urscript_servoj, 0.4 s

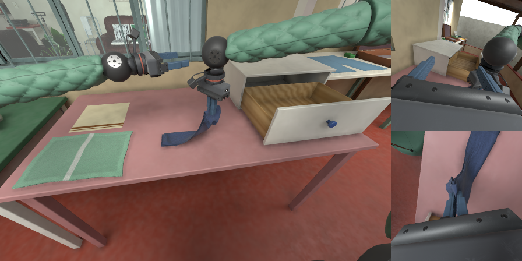R joints 122 44 -115 122 108 -77 126, 630 -147 162, 0 0 -100, 82 58 0, 5. L joints 96 48 -89 119 136 -3 139, 725 -39 331, 29 -96 0, -96 -29 0, 100. Torso joints 506. Base. Camera 145 -12 494, 75 -11 -66, -15 -99 0
servoj([2.1260, 0.7747, -2.0134, 2.1365, 1.8772, -1.3391, 2.1922]) # right
rq_move(242) # right
servoj([1.6682, 0.8374, -1.5608, 2.0768, 2.3675, -0.0514, 2.4346]) # left
rq_move(23) # left
set_torso([0.506])
set_base([0.000, 0.000, 0.0000])

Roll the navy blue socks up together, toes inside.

servoj([2.1865, 0.7103, -1.9644, 1.9643, 1.9964, -1.4321, 2.2248]) # right
rq_move(255) # right
set_base([0.000, 0.000, -0.0004])
